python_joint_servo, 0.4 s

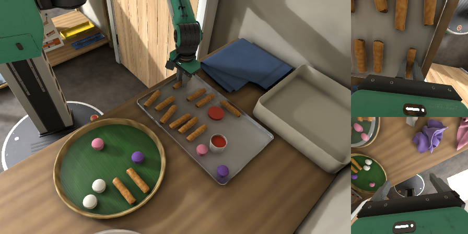R joints 107 31 -90 98 -74 96 -113, 568 -107 1052, 0 0 -100, 0 -100 0, 110. L joints 99 116 -114 125 78 -80 -57, 278 569 796, 0 -1 -100, -93 -37 0, 18. Torso joints 549. Base. Camera 889 240 1475, -54 28 -79, 38 92 6
right.servo_j([1.876, 0.544, -1.579, 1.706, -1.291, 1.683, -1.964])
right.gripper.move(0.110)
left.servo_j([1.734, 2.022, -1.986, 2.179, 1.361, -1.393, -1.003])
left.gripper.move(0.018)
torso.move(0.549)
base.move(0.000, 0.000, 0.000)

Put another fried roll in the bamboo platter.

left.servo_j([1.733, 2.027, -1.956, 2.187, 1.377, -1.418, -1.008])
left.gripper.move(0.016)
